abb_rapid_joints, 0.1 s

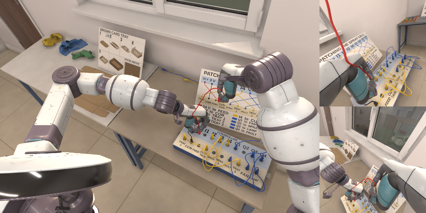R joints 96 42 -32 113 81 -97 34, 667 -135 476, -14 23 -96, 87 49 -1, 0, tips 24 45 134, 28 66 136, 9 55 79. L joints 114 39 -96 116 59 -51 62, 659 -56 189, -12 -21 -97, -87 50 0, 0, tips 24 -45 134, 28 -65 136, 9 -54 84. Torso joints 423. Base. Camera 165 -299 1084, 46 43 -78, 54 -83 -14
T_ROB_R: MoveAbsJ [95.8,41.9,-31.5,112.7,81.5,-96.5,33.7], vmax, fine, tool0;
T_ROB_R: g_MoveTo 0.0;
T_ROB_R: Set_thumb [24.3,45.5,134.0];
T_ROB_R: Set_index [27.6,65.7,136.2];
T_ROB_R: Set_middle [8.7,55.2,79.4];
T_ROB_L: MoveAbsJ [114.0,39.4,-95.6,116.4,59.2,-51.1,62.0], vmax, fine, tool0;
T_ROB_L: g_MoveTo 0.0;
T_ROB_L: Set_thumb [24.4,-45.1,133.8];
T_ROB_L: Set_index [27.6,-65.4,136.1];
T_ROB_L: Set_middle [8.9,-54.1,83.5];
Set_torso [423.1];
Set_base [0.0,0.0,0.0];

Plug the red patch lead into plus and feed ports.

T_ROB_R: MoveAbsJ [91.4,44.9,-30.3,112.4,81.7,-94.2,28.9], vmax, fine, tool0;
T_ROB_R: Set_thumb [24.5,51.5,131.4];
T_ROB_R: Set_index [28.7,59.8,132.7];
T_ROB_R: Set_middle [8.7,55.2,79.3];
T_ROB_L: MoveAbsJ [114.6,40.1,-95.9,114.5,62.8,-49.4,56.3], vmax, fine, tool0;
T_ROB_L: Set_thumb [24.4,-50.5,131.4];
T_ROB_L: Set_index [28.9,-59.8,132.7];
T_ROB_L: Set_middle [8.9,-54.0,80.2];
Set_base [-0.1,0.0,0.0];
